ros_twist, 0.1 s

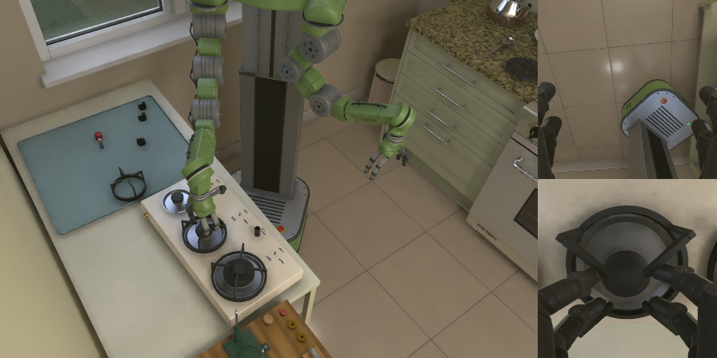R 669 -46 934, 0 0 -100, 63 78 0, 40, tips 18 -28 145, 18 28 146, -18 29 146, -18 -29 146. L 228 517 910, 0 0 -100, 66 -75 0, 126, tips 18 74 147, 18 -74 147, -18 -74 147, -18 74 147. Base. Camera 1541 346 2235, -65 -13 -75, -24 97 3

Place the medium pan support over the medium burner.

right_twist: {linear: {x: 0.000, y: 0.000, z: -0.007}, angular: {x: 0.00, y: 0.00, z: 0.00}}
right_gripper: {position: 0.025}
right_thumb: {thumb_x: 0.000, thumb_y: 0.000, thumb_z: 0.000}
right_index: {index_x: 0.000, index_y: 0.000, index_z: 0.000}
right_middle: {middle_x: 0.000, middle_y: 0.000, middle_z: 0.000}
right_ring: {ring_x: 0.000, ring_y: 0.000, ring_z: 0.000}
left_twist: {linear: {x: 0.000, y: 0.000, z: 0.000}, angular: {x: 0.00, y: 0.00, z: 0.00}}
left_gripper: {position: 0.126}
left_thumb: {thumb_x: 0.000, thumb_y: 0.000, thumb_z: 0.000}
left_index: {index_x: 0.000, index_y: 0.000, index_z: 0.000}
left_middle: {middle_x: 0.000, middle_y: 0.000, middle_z: 0.000}
left_ring: {ring_x: 0.000, ring_y: 0.000, ring_z: 0.000}
cmd_vel: {linear: {x: 0.000, y: 0.000}, angular: {z: 0.00}}
